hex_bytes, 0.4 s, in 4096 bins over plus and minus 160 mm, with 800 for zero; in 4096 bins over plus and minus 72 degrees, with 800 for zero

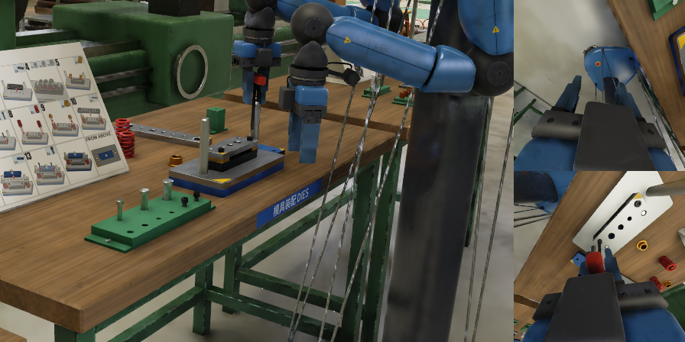R 18 357 1650, 0 100 1, -92 0 -40, 22. L 105 375 1317, 0 100 0, -23 0 97, 65. Base. Camera 529, 2 30 95, 100 -7 0

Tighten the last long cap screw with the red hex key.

7F77EE8718028037E1FFE8008008008008008004F9800800800
